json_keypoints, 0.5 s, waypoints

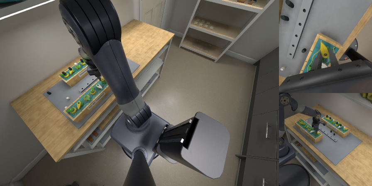R 438 -86 119, 0 0 -100, -72 -70 0, 25. Base. Camera -22 100 674, 27 -39 -88, -82 -57 0
{"arm": {"points": [438.3, -86.0, 238.8, 454.6, -70.2, 118.8, 422.2, -101.8, 118.7]}, "base": [0.0, 0.0, 0.000]}

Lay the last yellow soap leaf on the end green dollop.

{"arm": {"points": [438.2, -86.1, 226.3, 458.4, -66.2, 106.4, 418.5, -105.9, 106.3]}, "base": [-0.1, 0.0, 0.000]}
